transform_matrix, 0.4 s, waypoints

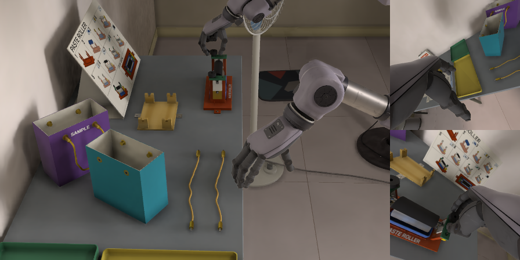R 315 -551 131, -1 -1 -100, 95 -32 -1, 31, tips 15 24 124, 22 69 125, 5 70 125, -11 40 66, -27 38 59. L 400 320 287, 0 0 -100, -100 0 0, 96, tips 15 12 123, 26 -105 124, 5 -106 125, -16 -106 122, -40 -102 103. Base. Camera 697 1204 1041, -14 -81 -57, -98 19 -3
right matrix: 0.317 0.948 -0.009 0.315 0.948 -0.317 -0.010 -0.551 -0.013 -0.005 -1.000 0.131; gripper: 0.031; thumb: 0.015 0.024 0.124; index: 0.022 0.069 0.125; middle: 0.005 0.070 0.125; ring: -0.011 0.040 0.066; little: -0.027 0.038 0.059
left matrix: 0.003 -1.000 -0.001 0.400 -1.000 -0.003 -0.002 0.320 0.002 0.001 -1.000 0.287; gripper: 0.096; thumb: 0.015 0.012 0.123; index: 0.026 -0.105 0.124; middle: 0.005 -0.106 0.125; ring: -0.016 -0.106 0.122; little: -0.040 -0.102 0.103
base: 0.000 0.000 0.000

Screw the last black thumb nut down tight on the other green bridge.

right matrix: -0.164 0.986 -0.006 0.315 0.986 0.164 -0.001 -0.553 0.000 -0.006 -1.000 0.131; index: 0.023 0.069 0.125; middle: 0.005 0.071 0.125; ring: -0.012 0.040 0.066
left matrix: 0.003 -1.000 -0.001 0.400 -1.000 -0.003 -0.001 0.320 0.001 0.001 -1.000 0.287
